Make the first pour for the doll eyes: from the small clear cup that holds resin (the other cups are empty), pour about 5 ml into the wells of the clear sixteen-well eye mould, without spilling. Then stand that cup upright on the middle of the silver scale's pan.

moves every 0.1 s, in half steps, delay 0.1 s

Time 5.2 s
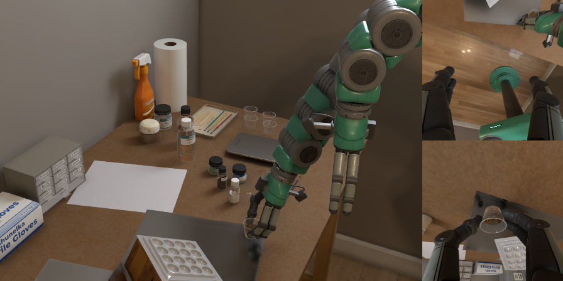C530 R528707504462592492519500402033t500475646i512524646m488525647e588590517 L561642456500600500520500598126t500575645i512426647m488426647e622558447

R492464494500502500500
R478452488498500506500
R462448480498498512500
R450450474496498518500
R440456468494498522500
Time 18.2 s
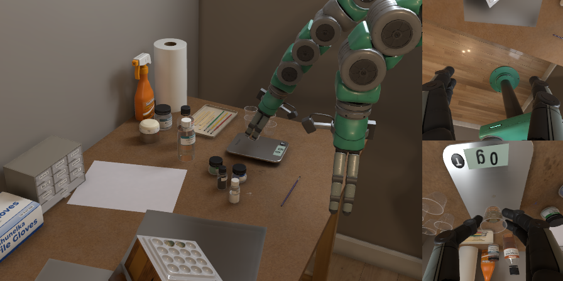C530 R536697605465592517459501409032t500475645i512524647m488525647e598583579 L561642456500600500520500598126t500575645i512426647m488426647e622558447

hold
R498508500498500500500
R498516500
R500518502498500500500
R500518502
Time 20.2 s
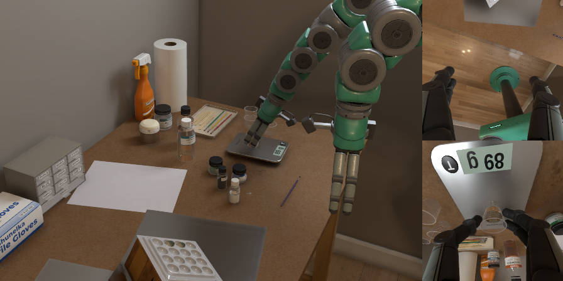C530 R536703605465592515459499409036t500473646i512525647m488527647e596588581 L561642456500600500520500598126t500575645i512426647m488426647e622558447

Rt500493500i500507500m500506500
Rt500492500i500509500m500508500
Rt500493500m500506500
hold
hold
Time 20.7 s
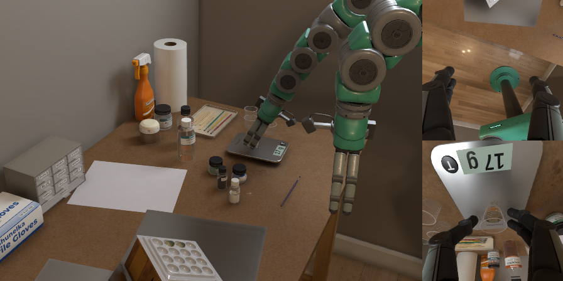C530 R536703605465592515459499409052t500465646i512534647m488534647e596588581 L561642456500600500520500598126t500575645i512426647m488426647e622558447

hold
R502496500t500496500i500503500m500503500
R508480496t500491500i500508500m500508500
R514462494t500492500
R520442492498500500500
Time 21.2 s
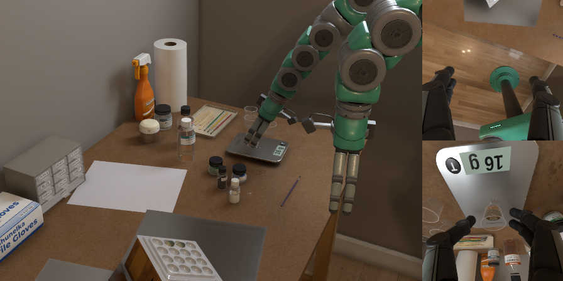C530 R537699604465592515459500409065t500458646i512540647m488540647e598584580 L561642456500600500520500598126t500575645i512426647m488426647e622558447

R524428490
R526418488
R526422490
R522434492
R514450494
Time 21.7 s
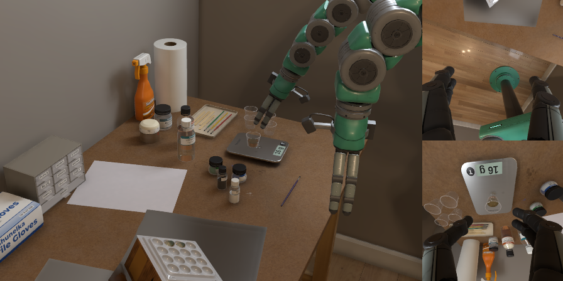C530 R544680602464592515459499409069t500456646i512542647m488542647e610570577 L561642456500600500520500598126t500575645i512426647m488426647e622558447

R508476496
R502492500
hold
hold
hold
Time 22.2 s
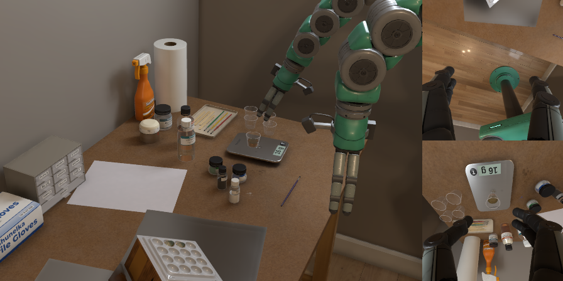C530 R545676601465592515459499409069t500456646i512542647m488542647e612568576 L561642456500600500520500598126t500575645i512426647m488426647e622558447

hold
hold
hold
hold
hold
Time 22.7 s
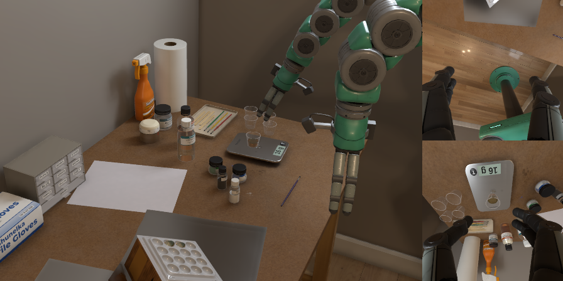C530 R545676601465592515459499409069t500456646i512542647m488542647e612568576 L561642456500600500520500598126t500575645i512426647m488426647e622558447

hold
hold
hold
hold
hold
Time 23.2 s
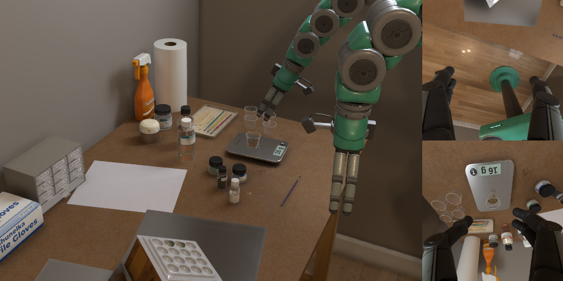C530 R545676601465592515459499409069t500456646i512542647m488542647e612568576 L561642456500600500520500598126t500575645i512426647m488426647e622558447

hold
hold
hold
hold
hold
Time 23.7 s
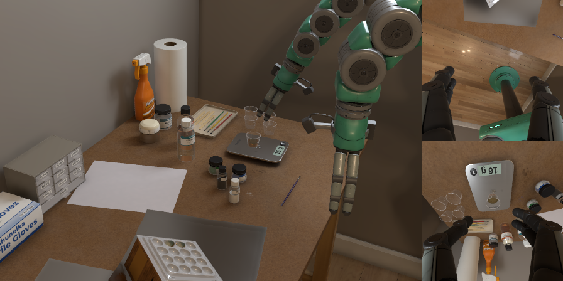C530 R545676601465592515459499409069t500456646i512542647m488542647e612568576 L561642456500600500520500598126t500575645i512426647m488426647e622558447

done
